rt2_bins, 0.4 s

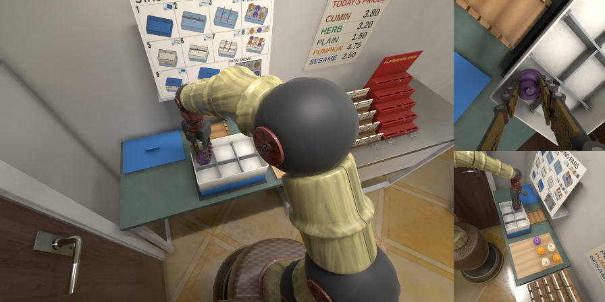R 495 277 117, -3 -4 -100, -51 -86 5, 36. Base. Camera 49 193 770, 57 -2 -82, -3 -100 0

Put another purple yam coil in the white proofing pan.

0 128 128 127 128 128 128 123 128 128 128
